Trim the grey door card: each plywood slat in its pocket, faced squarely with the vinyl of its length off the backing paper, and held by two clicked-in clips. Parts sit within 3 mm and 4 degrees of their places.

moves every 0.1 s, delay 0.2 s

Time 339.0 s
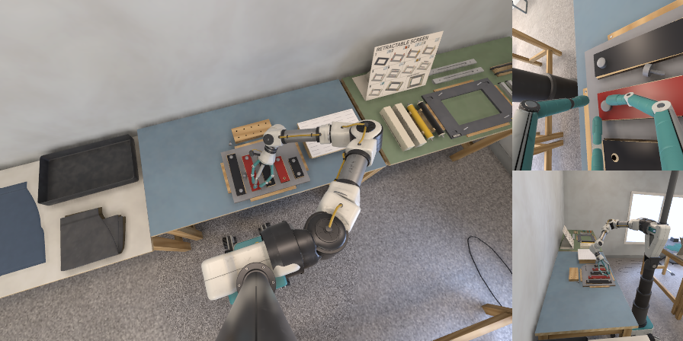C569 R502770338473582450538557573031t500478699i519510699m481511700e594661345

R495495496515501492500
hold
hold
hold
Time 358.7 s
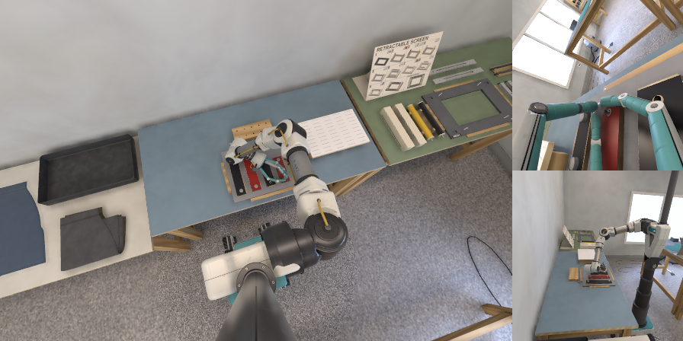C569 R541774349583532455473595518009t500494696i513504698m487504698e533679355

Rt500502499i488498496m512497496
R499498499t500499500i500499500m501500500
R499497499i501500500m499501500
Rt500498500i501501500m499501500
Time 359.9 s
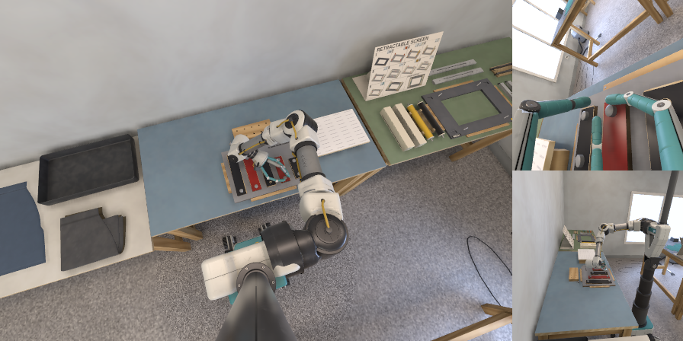C569 R541770349576552461455585527030t500480699i519510699m481511700e547665359

R504491496515500533500e601484480
R505491496516500533500e604492469
R505492496515500531500e593493464
R504493496513500526500e578494463
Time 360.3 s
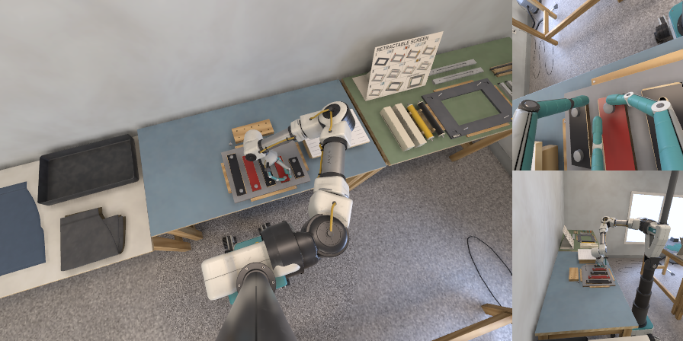C569 R541770349551582474428557540031t500479699i519510699m481511700e578656354

R501495497509500519500
R499497498505500511500
hold
hold
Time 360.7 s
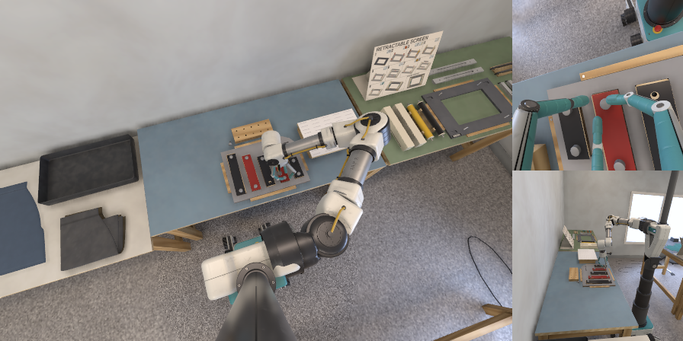C569 R539769350528595485417532545031t500479699i519510699m481511700e596655345

hold
hold
R500500498t500502500i497499500m503498500
R500502498t500505500i495498500m505497500
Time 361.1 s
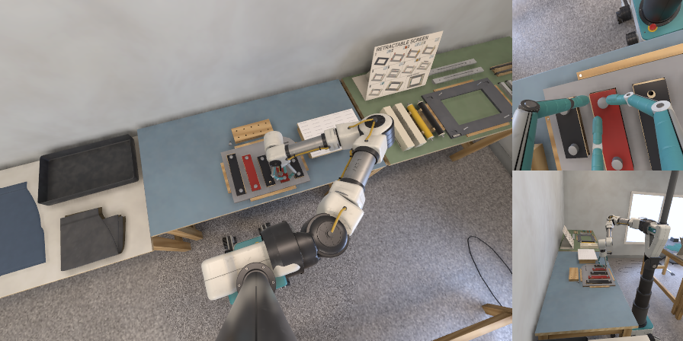C569 R539769350527595485416531545031t500479699i519510699m481511700e598655344

R500503498m505497500
R500504498t500505500i496498500m505497500
R499504499t500505500i496497500m505497500
R499504499t500505500i496497500m505497500
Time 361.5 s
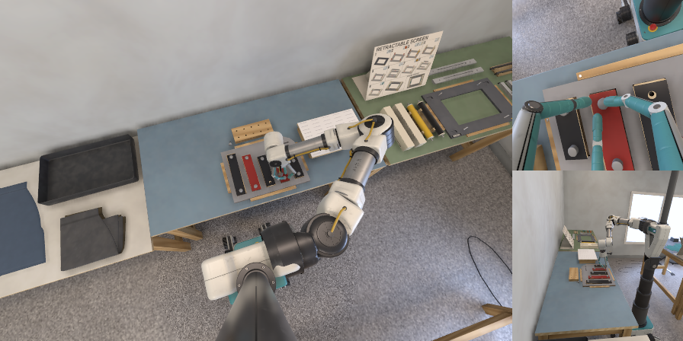C569 R540770350527595485416531545019t500484699i514508699m486508700e598656344

R499503499t500505500i496497500m505497500
R500504499t500505500i496498500m505497500
R500507499t500505500i496498500m505497500
R500512499t500505500i496498500m505497500
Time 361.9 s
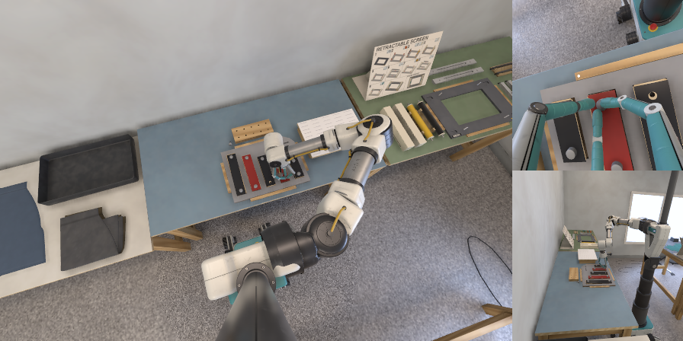C569 R540772350527595485416531545006t500491699i509505699m493504700e597657344

R499516498t500505500i496499500
R500519497t500505500i496500501m504500500
R502518496e501514498
Re503512497
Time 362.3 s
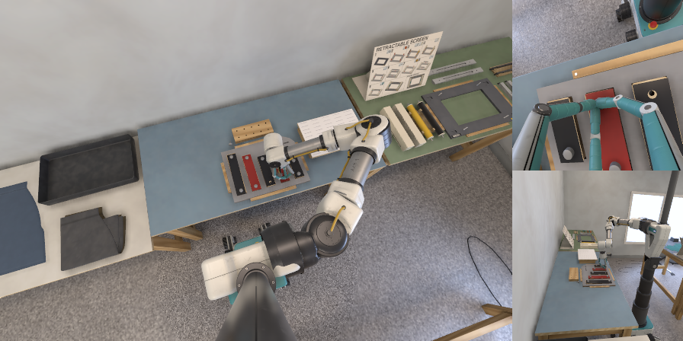C569 R539774352527595486416531545004t500490701i507496697m494496698e597658346

Ri496506503
hold
hold
R506509495t500499498i505510503m495510502
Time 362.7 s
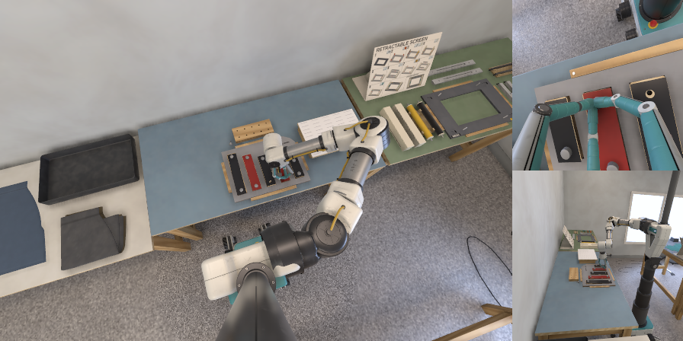C568 R540774352527595486416531545005t500490702i506495697m493495698e598659346

R504502496500502500500t500493498i511515503m489515502
R498492501502505501500t500489498i518520503m483519502
R487484508505509502500i519521504m483521502
R469482519507514504500i519521504m495506500
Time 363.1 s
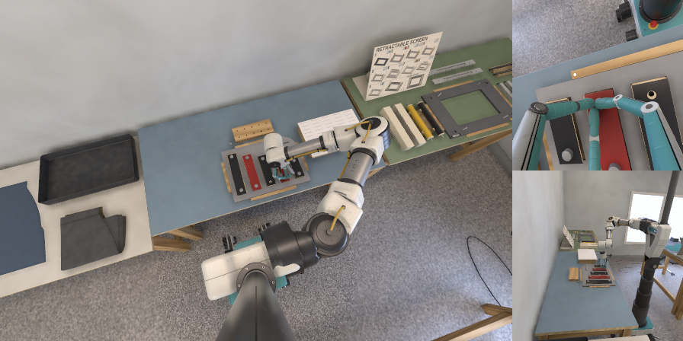C569 R540774351527595486417531547016t500483700i509501696m484508699e598659345

R455487527509517505500i502502500m502498500
R446493534510519506500i495494500m504494500e473499516
R444497536510520506500i493491499m503496500
R444498537510520507500
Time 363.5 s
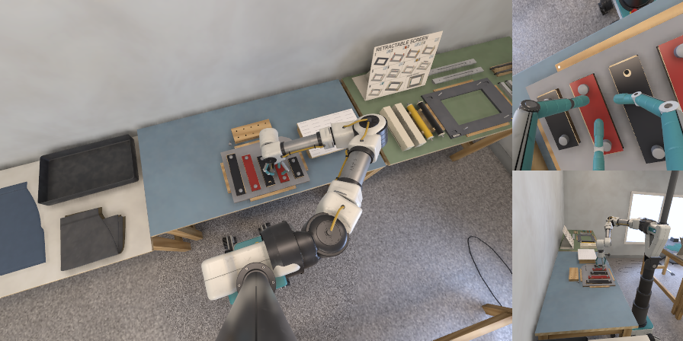C569 R527770359520597490426522563036t500479699i523516700m480513699e591658347

R444498537510520507500
R444498536510520507500
R444498536510520506500e464506513
R444498537510520507500
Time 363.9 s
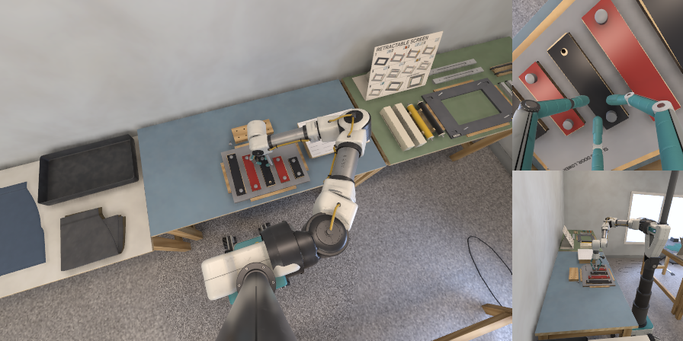C569 R508770372512599497441509580030t500479699i519511699m481511699e580660353

R444499537510520507500
R444499536510520507500
R444499536510520507500
R444499536510520506500e456510506
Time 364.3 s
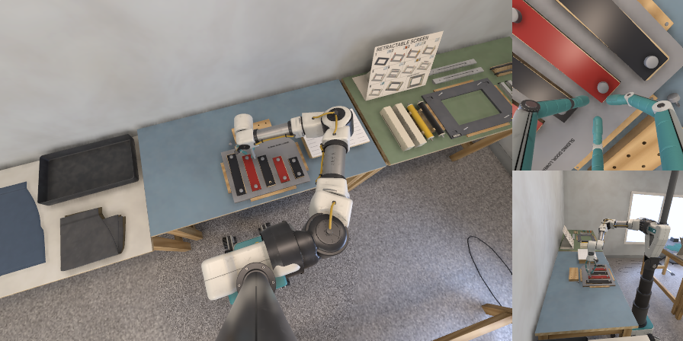C569 R489769385505600506461497592030t500479699i519511699m481511699e567663357

R445500535510520506500e456510504
R452502530510518507500e463511502
R462504523508516506500
R477503514506511505500
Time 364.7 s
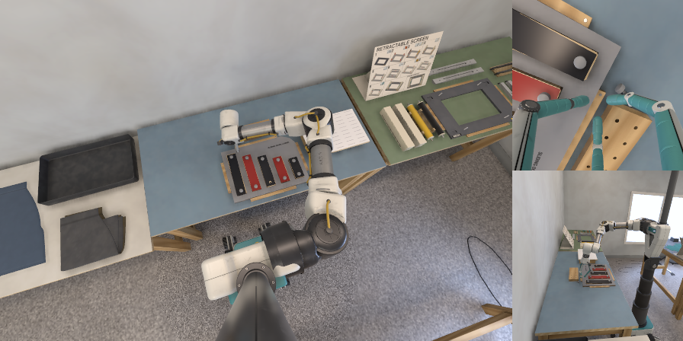C569 R472770398501599516484485597030t500479699i519511699m481511699e552666358

hold
hold
hold
hold
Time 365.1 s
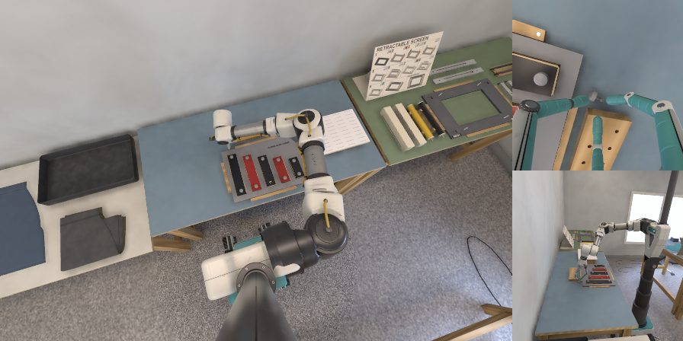C569 R466771402499598520494480598030t500479699i519511699m481511699e549669358

Rt500497500i493496501m507496501
hold
Ri492496501m508495501
Ri491495499m508495499
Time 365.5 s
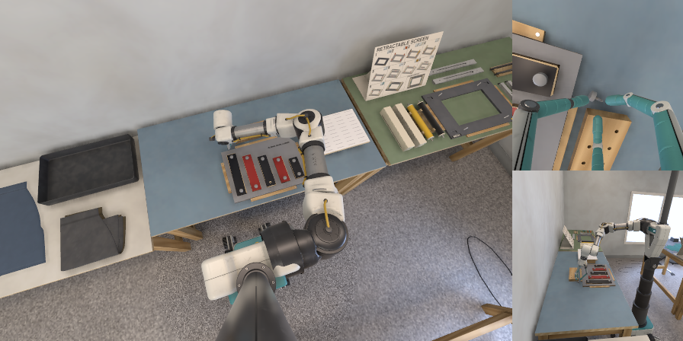C569 R466771402499598521494479598023t500476699i513508700m487508700e549669358

Ri493496499
hold
hold
hold
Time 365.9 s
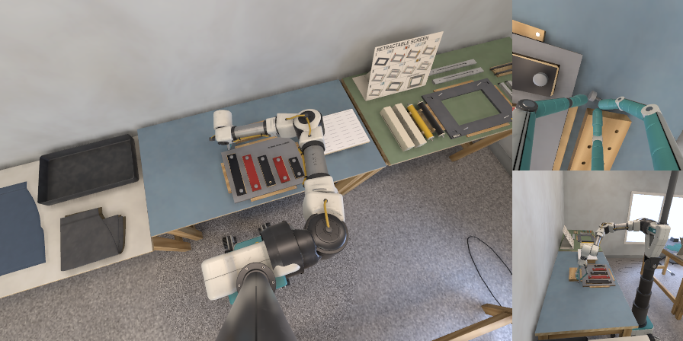C569 R466771402499598521494479598013t500476699i506503699m494503699e549669358

hold
R500505500
R500511502500501500500
R500516503500502500500
R499515503
R499514502
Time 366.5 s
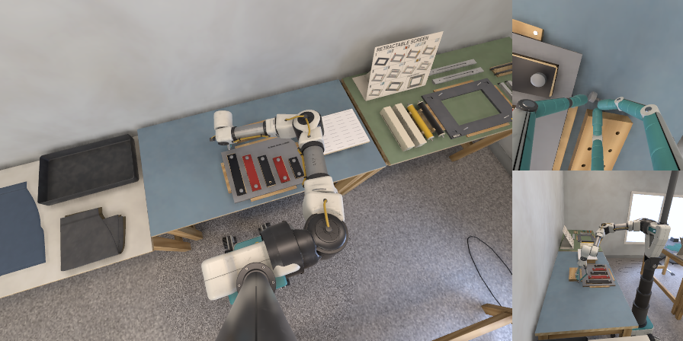C569 R466774403499598520495479598013t500476699i506503699m494503699e548670358

R500512501
hold
hold
R499500499
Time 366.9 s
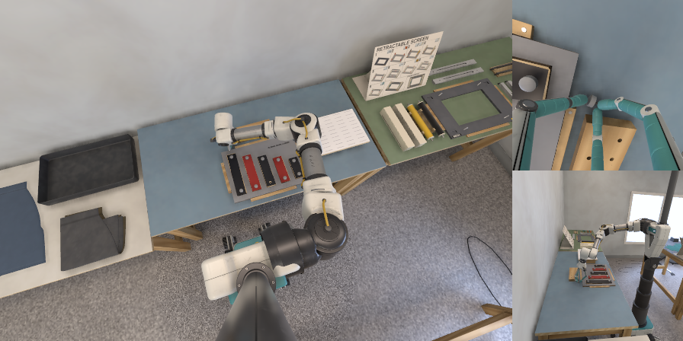C569 R466779404499598520496480598013t500476699i506503699m494503699e546673357

hold
hold
Rt500502501
hold
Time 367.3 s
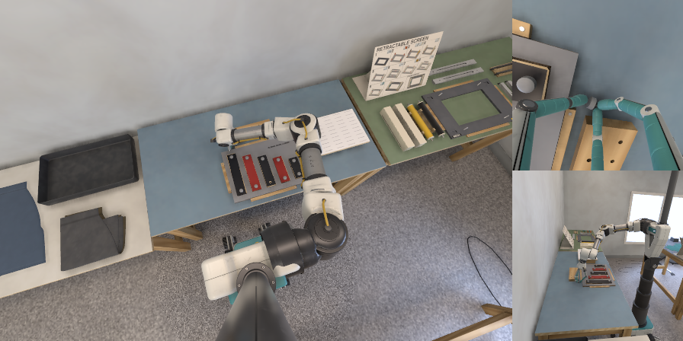C569 R466779404499598521496479598013t500476699i506503699m494503699e546673357

Rt500503501
Rt500504500
Rt500505499
Rt500505499
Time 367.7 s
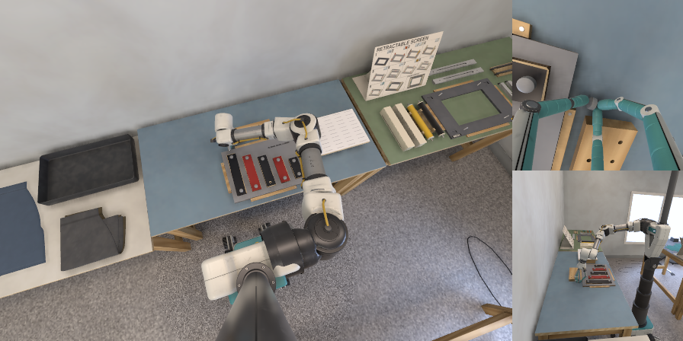C569 R466779404499598521496479598010t500479701i506503699m494503699e546674357

Rt500505499
Rt500504500m501499500
Rm502499500
Rt500504500i499498501m503498500
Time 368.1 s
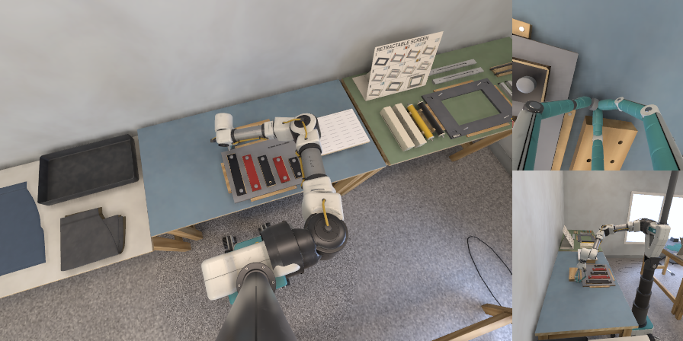C569 R466779404499598521496479598008t500483700i506504699m494504700e546674357

Rt500505499i499497500m502497500
Rt500507498i499496500
Rm502495498
hold
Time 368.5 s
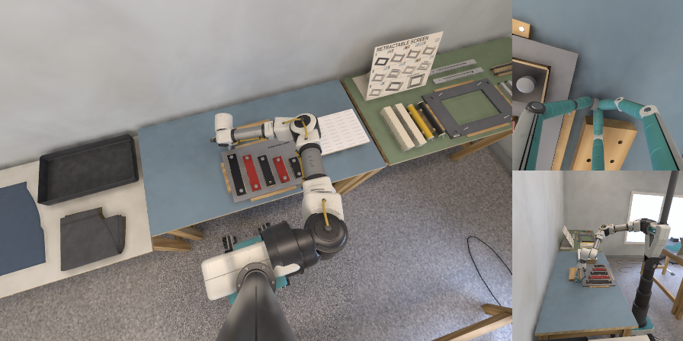C569 R466779404499598521496479598007t500484701i506504700m494504700e546673357

R500498499
R500496498
R500493498
R499489497
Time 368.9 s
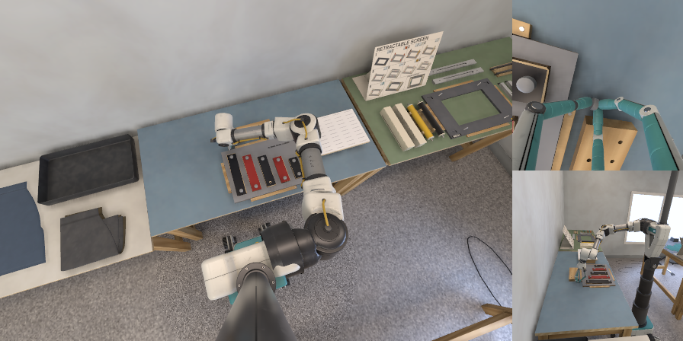C569 R466779404499598521496479598007t500484700i506504701m495504700e547673357

R499488496
R500487496
R500488496e502491502
R500489497
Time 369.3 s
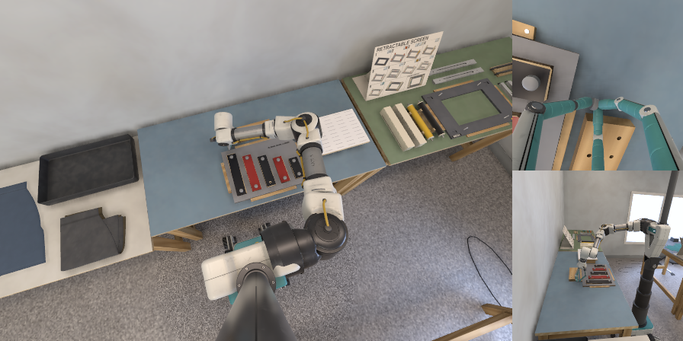C569 R466775403499598521496479598007t500484700i506504701m495504700e548672358

R499491497
hold
hold
hold
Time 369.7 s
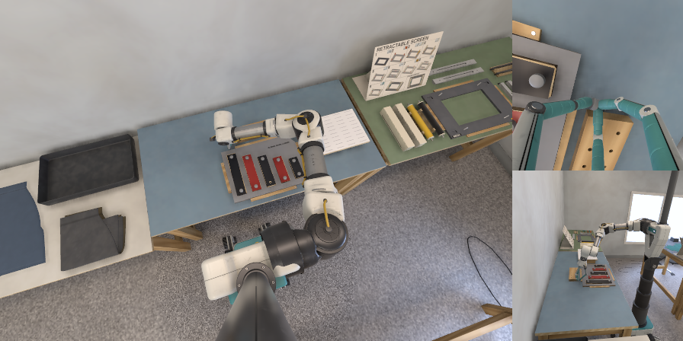C569 R466773403499598521496479598007t500484700i506504701m495504700e548669358

hold
R495504507
R491509513
R491513513
R494514507
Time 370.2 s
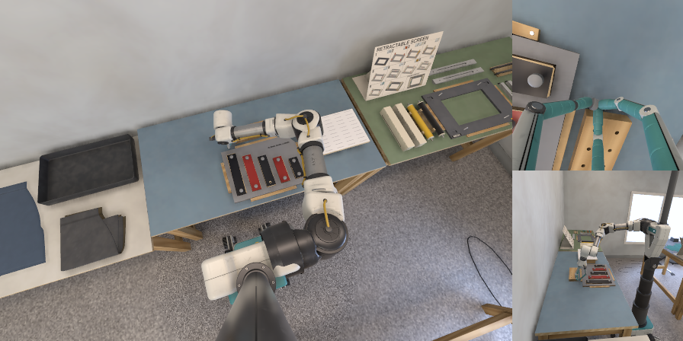C569 R465774405499598521496479598007t500484700i506504701m495504700e546670358

R498511502
R500508500
R500504499501500500500
hold
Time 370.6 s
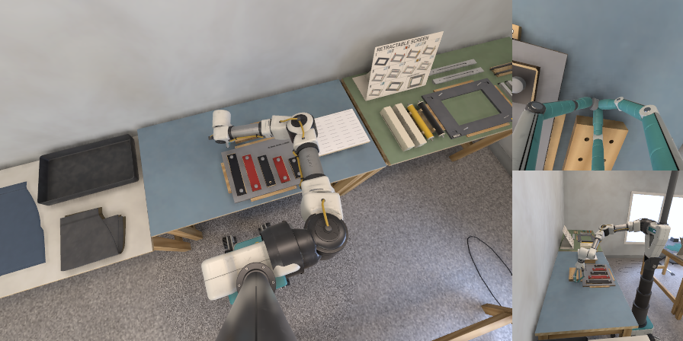C569 R464778407499598520496480598007t500484700i506504701m495504700e543673357

hold
hold
Rt500498499i502501499m498501499
hold
Rt500498499m498501499
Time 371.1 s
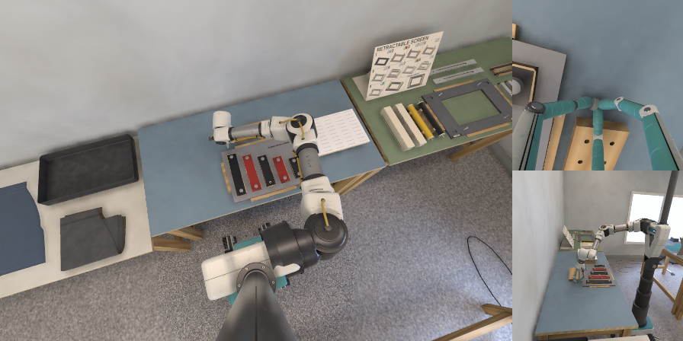C569 R464779407499598521496479598007t500484700i506504701m495504700e543673357

Rt500497499i504502500m497502500
Rt500496500i505503501m495503501
Rt500495501
Rt500495501i503501500m496501501
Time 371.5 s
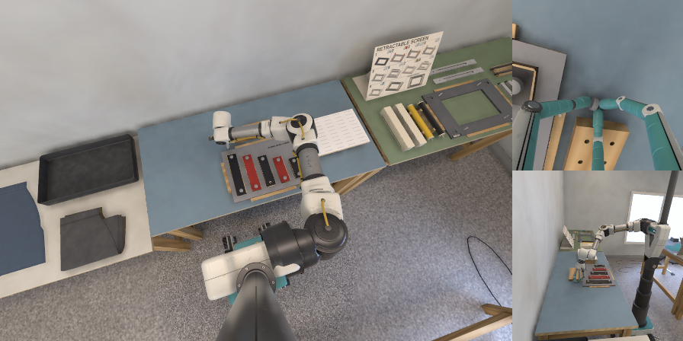C569 R464779407499598521496479598014t500481699i509506700m492506699e543673357

hold
Rt500499500i501500499
hold
hold
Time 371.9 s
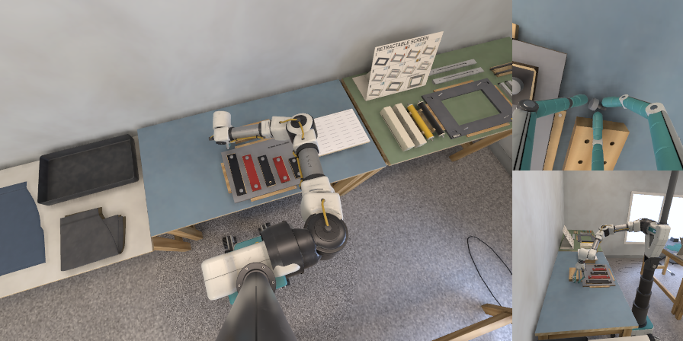C569 R464779407499598521496479598024t500475700i513507699m487507700e543673357

R499493498t500503500i506504500m494504500
R499489496499500500500
R500487491495500499500
R500490487491500499500
R500493489492500499500
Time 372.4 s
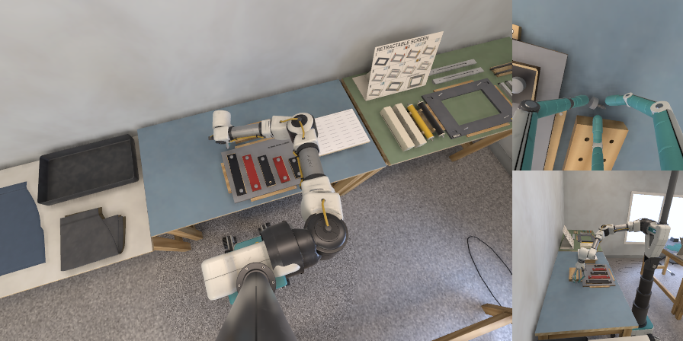C569 R464776406499598520496480598030t500478700i519511699m482511700e544672358

R499496493495500500500
hold
hold
hold
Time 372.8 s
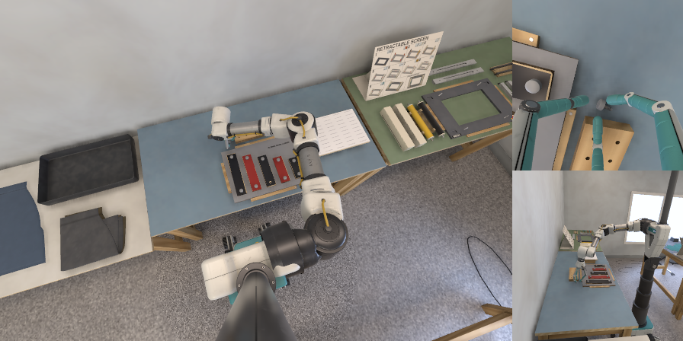C569 R464775403499599513496487599031t500478700i519511700m481511700e543672358

R499503500500500494500
R498508501501499489500
R497512501501499489500e467504496
R498513501
R500508501
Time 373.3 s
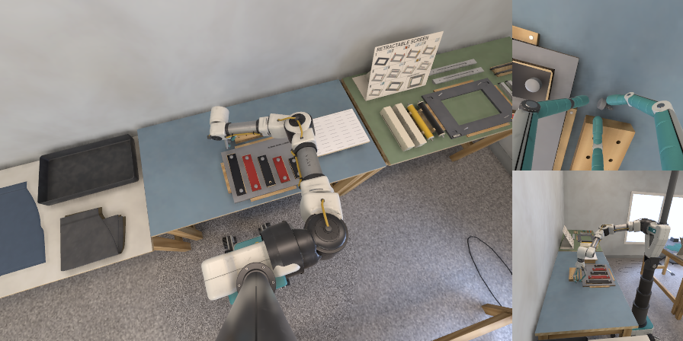C569 R464777404506599512494488599031t500478700i519511700m481511700e536672357

hold
hold
R500500499
Rm498501500
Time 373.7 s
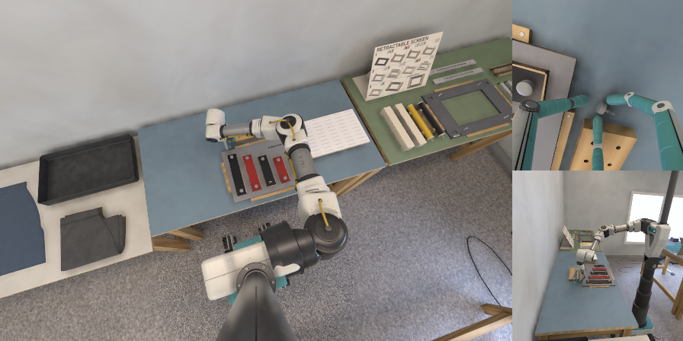C569 R465780404510599513493488599030t500478700i519511700m483510699e534673357

hold
Rt500506500i495497500m503497500
Ri491495500m503498501
Rt500506500i496498500
Rt500505500i495497500m504498500
Rt500504498i496498498m505498498
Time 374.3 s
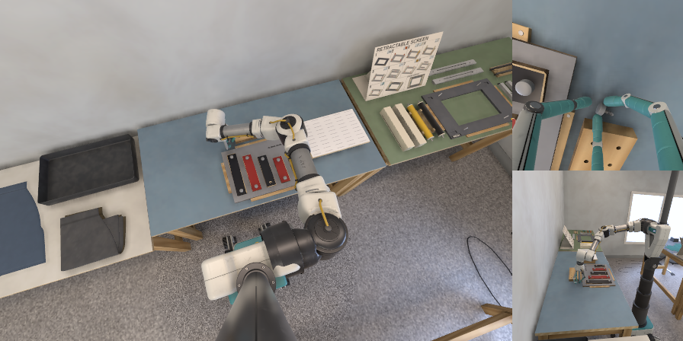C569 R465780404510599513493488599020t500484700i514508700m485509700e534673357

Rt500508497i489494496m511494496
Rt500512495i482490492m518490492
Rt500512495i479490491m521490491
hold
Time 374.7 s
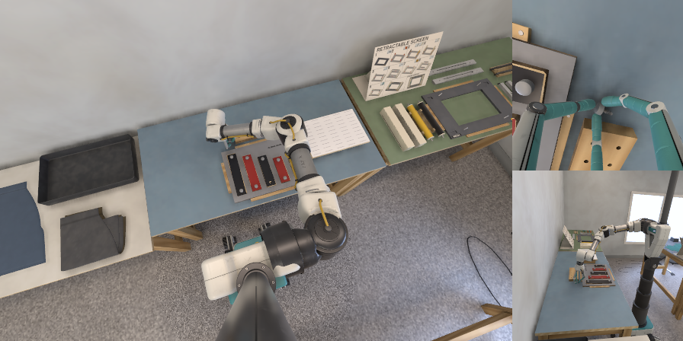C569 R465780404510599513493488599011t500493697i513504699m486505699e534673357

hold
R499496498t500507498
R499490497
R498485497i479492492
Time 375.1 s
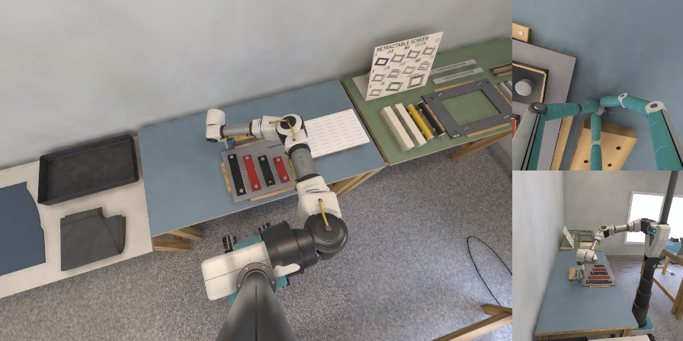C569 R465780404510599513493488599010t500494696i513504698m487505698e534673357

R498482497t500507497
R499484497
hold
hold
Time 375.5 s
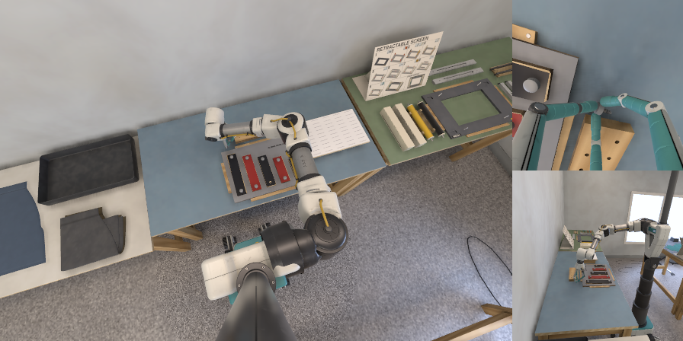C569 R464775404510599513493487599010t500494696i512504698m487505698e535671357

R499498498
hold
hold
Ri479493492m521493492
R500496498499500500500
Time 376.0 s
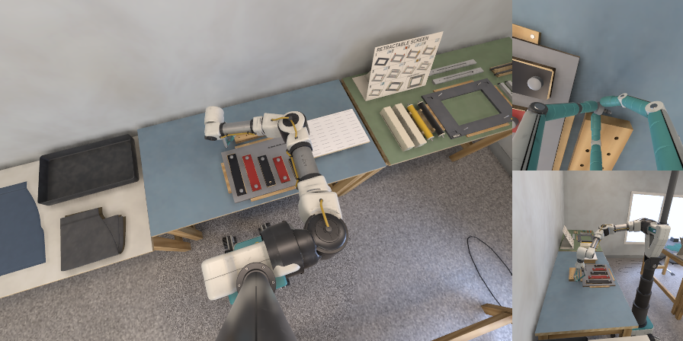C569 R464774404510599513493488599010t500494696i512504698m487505698e536670358

R503485496497500500500
R509474492493501501500
R522473481484503502500e525485504
R536480469475504503500e534490503
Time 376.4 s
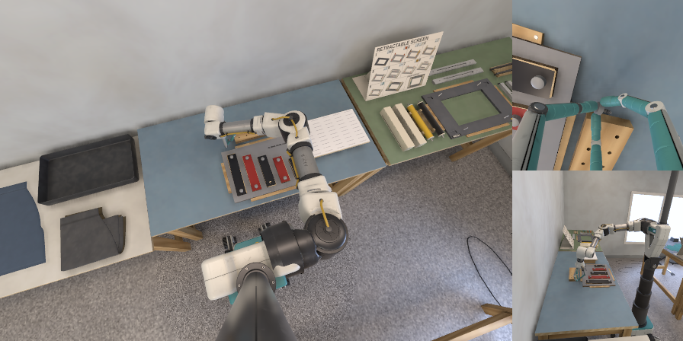C569 R465771402510599510494491599010t500494696i512504698m487505698e538669358

R546490460469505503500
R551496456466505504500
R552499454465505504500
R553501453464505504500t500506498i478494492m522494492
